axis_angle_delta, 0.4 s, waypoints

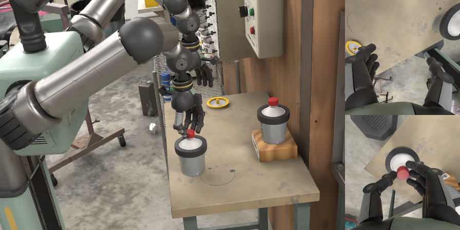R 429 84 150, 1 2 -100, 50 87 2, 26, tips 0 -22 145, 23 16 146, 0 22 147, -23 16 146. L 443 272 195, -1 0 -100, -50 -87 0, 113, tips 0 66 145, 23 -65 147, 0 -65 147, -23 -64 147. Base. Camera 577 -1122 868, -14 87 -48, 99 9 -12

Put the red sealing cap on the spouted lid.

right position: 0.0 0.0 0.0; gripper: 3.4; thumb: 0.0 -0.5 0.0; index: 0.0 0.5 0.0; middle: 0.0 0.4 0.0; ring: 0.0 0.5 0.0
left position: 0.0 0.0 0.0; gripper: 11.4; thumb: 0.0 0.0 0.0; index: 0.0 0.0 0.1; ring: 0.0 0.0 0.0
base: 0.0 0.0 0.0
